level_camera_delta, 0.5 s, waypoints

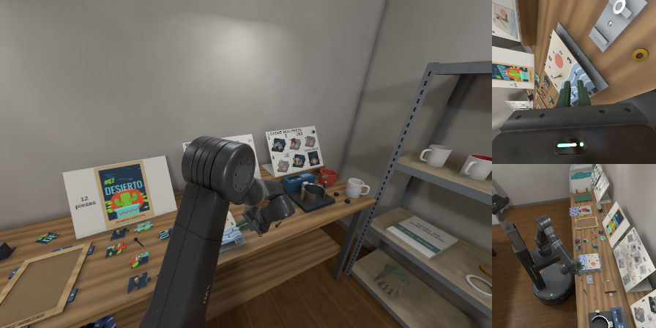R -24 558 541, -67 68 29, 63 73 -26, 12. Base. Camera 633, 0 44 90, 100 0 0

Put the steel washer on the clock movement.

R553502572494428424500 B500500500
